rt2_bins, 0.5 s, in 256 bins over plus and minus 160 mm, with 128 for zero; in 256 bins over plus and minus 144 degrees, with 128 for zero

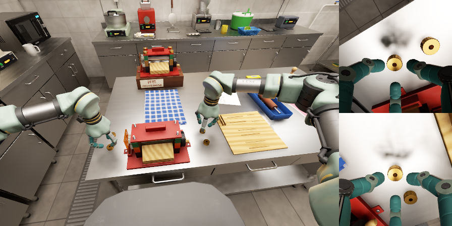R 517 -234 54, -1 0 -100, -87 -50 1, 38, tips 0 -27 147, 23 14 146, -23 13 146. L 479 227 48, -1 0 -100, 100 3 -1, 37, tips 0 27 146, 23 -13 147, -23 -13 146. Base. Head -7 45. Camera 108 -10 570, 70 -9 -71, -12 -99 0

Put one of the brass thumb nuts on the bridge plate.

0 129 129 128 128 128 128 188 128 128 128 128 128 128 128 128 128 128 128 128 128 128 128 187 128 128 128 128 128 128 128 128 128 128 128 128 128 128
